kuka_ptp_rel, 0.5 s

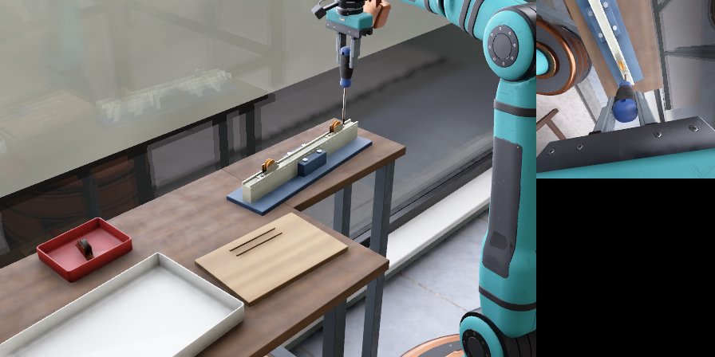R joints 11 3 91 0 86 76, 674 -118 236, 0 0 -100, 100 5 0, 31. Camera -470 968 817, 70 -51 -50, -60 -80 -1

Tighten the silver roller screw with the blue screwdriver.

PTP_REL {A1 -0.28, A2 0.36, A3 -0.50, A4 0.15, A5 0.15, A6 -59.68}
GRIP(21.6)
